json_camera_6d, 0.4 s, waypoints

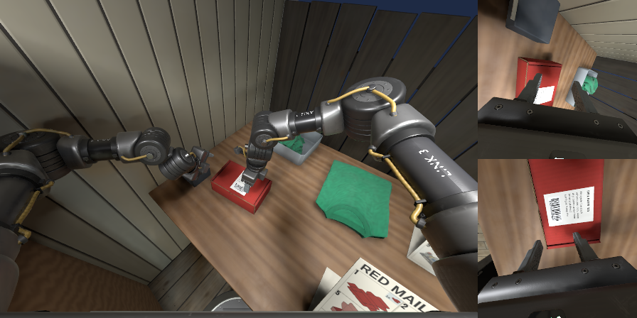R 47 98 710, -9 63 78, 49 -65 58, 60. L -126 16 706, 24 1 97, 42 -91 -9, 60. Base. Head 0 48. Camera 746, 0 -67 -74
{"right": {"position": [0.047, 0.098, 0.710], "rotation": [-0.870, -0.427, 0.247, 0.486, -0.653, 0.581], "gripper": 0.060}, "left": {"position": [-0.126, 0.016, 0.706], "rotation": [-0.878, -0.425, 0.221, 0.415, -0.905, -0.089], "gripper": 0.060}, "base": [0.000, 0.000, 0.000], "head": [0.000, 0.831]}

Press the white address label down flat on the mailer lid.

{"right": {"position": [0.128, 0.116, 0.647], "rotation": [-0.946, -0.255, 0.200, 0.323, -0.703, 0.634], "gripper": 0.060}, "left": {"position": [-0.127, 0.016, 0.705], "rotation": [-0.878, -0.425, 0.219, 0.417, -0.905, -0.083], "gripper": 0.060}, "base": [0.000, 0.000, 0.000], "head": [0.001, 0.831]}
